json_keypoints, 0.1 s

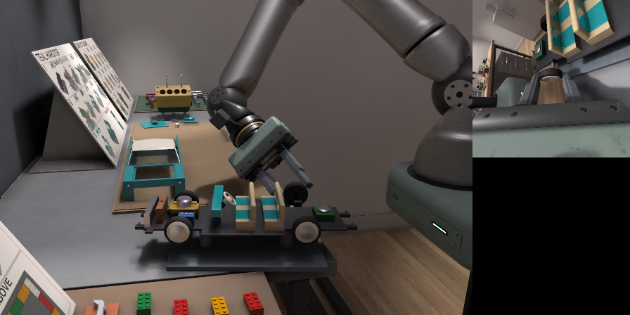R 376 65 64, -37 78 -50, 69 -13 -71, 37. Base. Camera 581 687 323, -17 -94 -30, -98 17 0
{"arm": {"points": [420.2, -29.1, 124.2, 356.1, 68.7, 84.7, 395.9, 61.4, 43.9]}, "base": [0.0, 0.0, 0.000]}

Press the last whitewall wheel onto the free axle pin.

{"arm": {"points": [420.7, -26.1, 117.3, 360.3, 71.1, 74.2, 393.2, 65.0, 40.4]}}
